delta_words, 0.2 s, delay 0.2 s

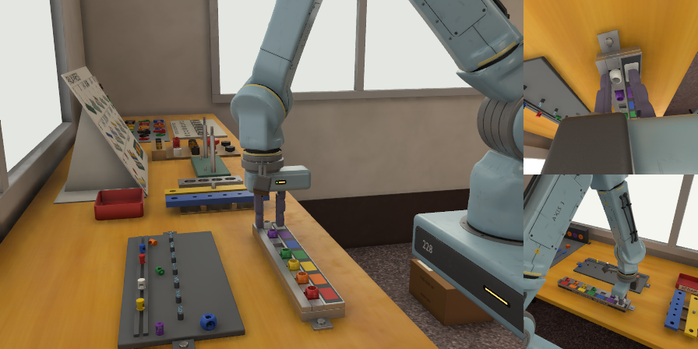R 0 287 830, 0 100 0, 98 0 21, 23. Base. Camera 321, 0 24 97, 100 1 0

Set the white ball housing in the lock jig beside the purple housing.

R left 1 up 5 tipaway 0 close 3 B500500500
